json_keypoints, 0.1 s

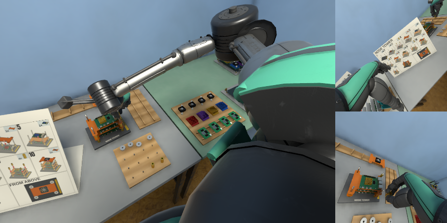R 464 -216 152, 5 -4 -100, 79 -60 7, 3, tips 15 38 125, 24 55 126, 6 57 125, -10 41 60, -21 40 54. L 383 372 314, 0 0 -100, -88 47 0, 96, tips 15 12 123, 21 -106 124, 4 -106 125, -13 -107 122, -28 -104 102. Base. Head -46 46. Camera 74 -58 594, 45 -50 -74, -72 -70 3
{"right": {"points": [457.9, -210.8, 271.8, 455.3, -209.2, 151.3, 473.6, -223.1, 153.0], "thumb": [14.8, 38.2, 124.7], "index": [24.2, 55.3, 125.8], "middle": [6.3, 57.1, 125.2], "ring": [-10.3, 40.8, 59.7], "little": [-21.3, 40.3, 54.4]}, "left": {"points": [383.3, 371.6, 433.7, 332.2, 399.3, 313.7, 434.3, 344.2, 313.7], "thumb": [15.1, 12.0, 123.1], "index": [21.1, -105.7, 124.2], "middle": [4.0, -106.2, 125.3], "ring": [-12.5, -106.9, 121.5], "little": [-28.1, -104.4, 102.2]}, "base": [0.0, 0.0, 0.000], "head": [-0.799, 0.804]}

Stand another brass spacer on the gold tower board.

{"right": {"points": [479.3, -216.7, 277.5, 479.4, -216.0, 157.0, 495.2, -228.2, 158.7], "thumb": [15.8, 44.3, 122.3], "index": [23.2, 51.7, 124.1], "middle": [6.2, 54.4, 124.0], "ring": [-10.5, 41.1, 59.2], "little": [-20.8, 40.2, 54.5]}, "left": {"points": [383.2, 371.5, 433.4, 332.1, 399.2, 313.5, 434.2, 344.1, 313.4]}}
